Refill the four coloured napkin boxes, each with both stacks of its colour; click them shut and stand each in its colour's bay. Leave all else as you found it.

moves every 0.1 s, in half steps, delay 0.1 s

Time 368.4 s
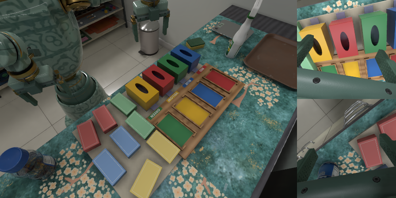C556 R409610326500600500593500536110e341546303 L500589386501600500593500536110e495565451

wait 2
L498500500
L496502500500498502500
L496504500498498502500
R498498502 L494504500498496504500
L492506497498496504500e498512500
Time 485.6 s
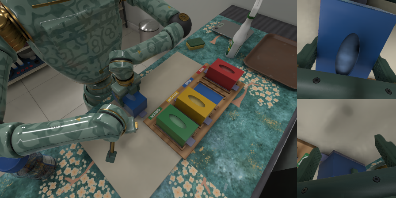C556 R472633305495595530401500484095e403578279 L476638342501600499569500573082e528582391

L500522500
hold
hold
L500502500
L500484500
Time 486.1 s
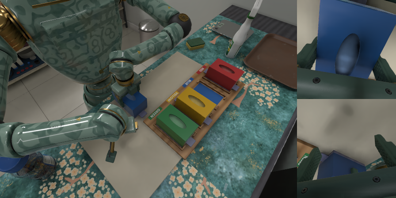C556 R472633305495595530401500483095e403578279 L476638342501600500569500572082e528583391

L500468500
L500462502
L500476502
L500490500
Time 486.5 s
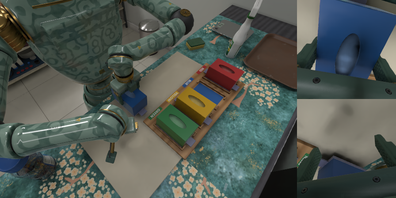C556 R472633304495595530401500484095e403578279 L476633342500600500569500573082e529578391

hold
hold
L521496519e516504523
L548494537e535504550
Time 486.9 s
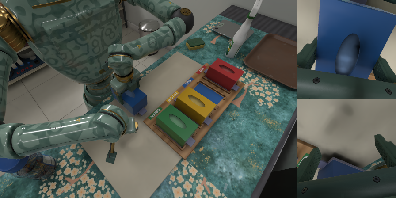C556 R472633304495595530401500484095e403578279 L476632342500600500569500573082e529577391

L568492555e547498573
L580492564e552494590
L586490568e547494599
L588490568
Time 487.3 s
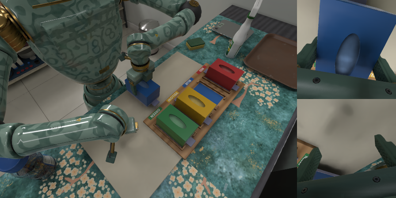C556 R472633304495595530401500484095e403578279 L490631353500600499569501573082e539577406

L588492568
L586492568
L588492566
L590492560
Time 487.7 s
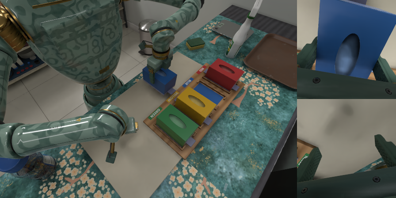C556 R472633304495595530401500484095e403578279 L512629369500600499569500572082e546576430

L597492547500500498500e498496586
L604492531
L606494505
L604494477
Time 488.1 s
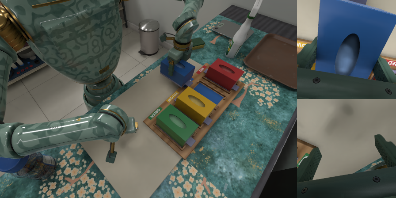C556 R472633305495595530401500484095e403578279 L534628378500600500569500572082e547574449

L596496450
L585496436
L566496440
L547498455
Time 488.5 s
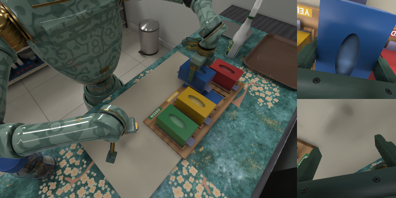C556 R472633304495595530401500484095e403578279 L554627367500600500569500572082e547574441

L524498476
L505496490
hold
L498498498
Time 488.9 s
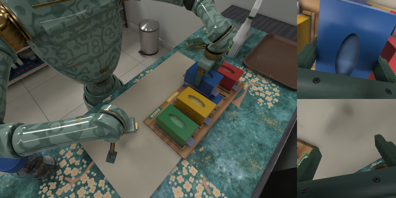C556 R472633304495595530401500483095e403578279 L559627363500600500569500572082e547575435

hold
hold
hold
L513500487
L530502472
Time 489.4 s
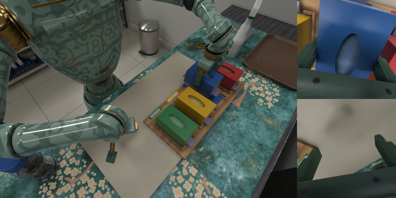C556 R472633304495595530401500484095e403578279 L559627363501600500569500572082e547575435

L536504466
L532506468
L524508478
L513512487
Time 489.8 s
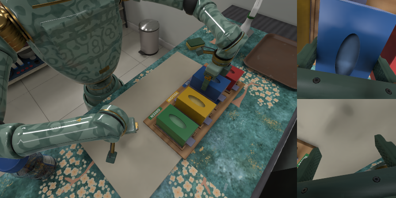C556 R472633304495595530401500484095e403578279 L566629356500600500569500572082e546576426

L504514494
L500516498
L500518500
L500516502
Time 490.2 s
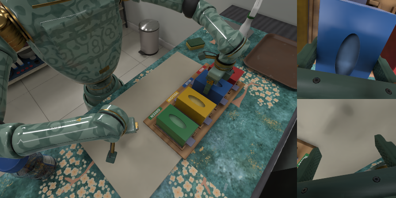C556 R472633304495595530401500483095e403578279 L567633354500600500569500572082e545578423

L500508502
hold
hold
R500498500500502500515 L498498502500502500514
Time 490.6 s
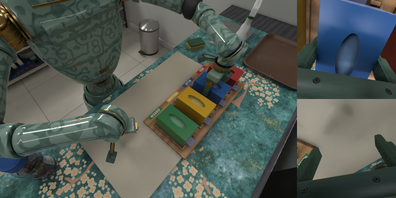C556 R472633304495595530401500484095e403578279 L568635354500600500569500572082e545579423

hold
R498500502
R498500502
L500494500
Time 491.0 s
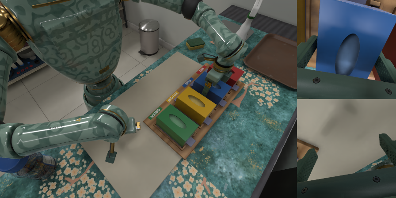C556 R472633304495595530401500484110e403578279 L567635355500600500570500572096e545579424

L500470500
L496442502
L485420513
L470414528500498500514
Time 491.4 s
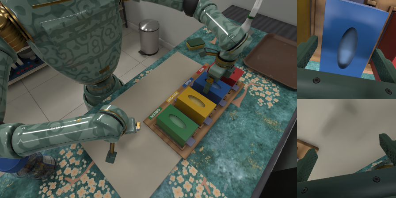C556 R472633304495595530401500484110e402578279 L567626355501600500570500572096e545576424

L449428549
L434450564
L438466560
L453476545
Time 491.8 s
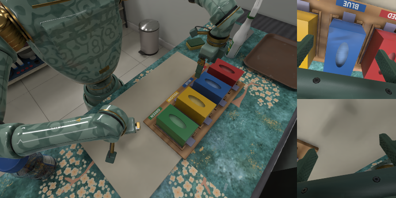C556 R472633304495595530401500484110e402578279 L556612366502600499569500572110e548567436

L474488524
hold
hold
hold
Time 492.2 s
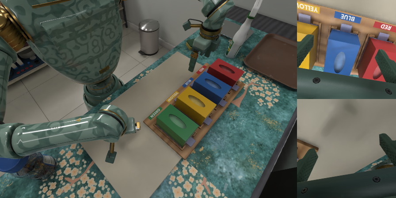C556 R472633304495595530401500484110e402578279 L551610370501600499569500572110e548565442

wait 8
L498498502
hold
hold
hold
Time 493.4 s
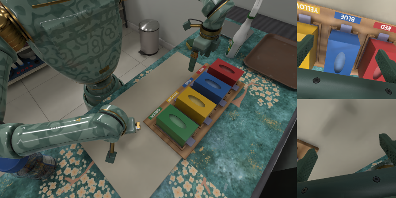C556 R472633304495595530401500484110e402578279 L551610370501600500569500572110e548565442

hold
hold
hold
hold
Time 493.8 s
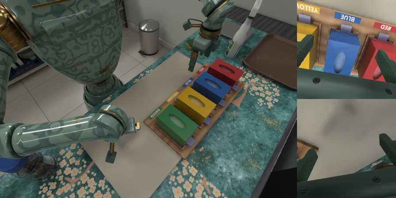C556 R472633304495595530401500484110e402578279 L551610370501600500569500572110e548565442

done
